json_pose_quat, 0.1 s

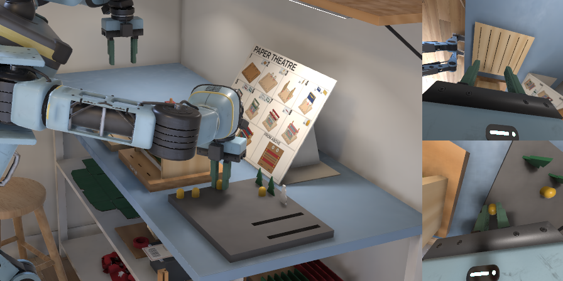R 554 -199 812, 0 0 -100, 69 -72 0, 17. L 449 302 1002, -1 0 -100, 100 6 -1, 55. Base. Camera -74 -1633 1535, 36 86 -36, 93 -37 3
{"right": {"position": [0.554, -0.199, 0.812], "rotation": [0.001, 0.928, 0.374, -0.002], "gripper": 0.017}, "left": {"position": [0.449, 0.302, 1.002], "rotation": [0.004, -0.685, -0.728, 0.001], "gripper": 0.055}, "base": [0.000, 0.000, 0.000]}

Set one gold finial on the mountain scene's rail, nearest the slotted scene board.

{"right": {"position": [0.555, -0.196, 0.839], "rotation": [0.001, 0.928, 0.374, -0.001], "gripper": 0.000}, "left": {"position": [0.449, 0.302, 1.003]}}
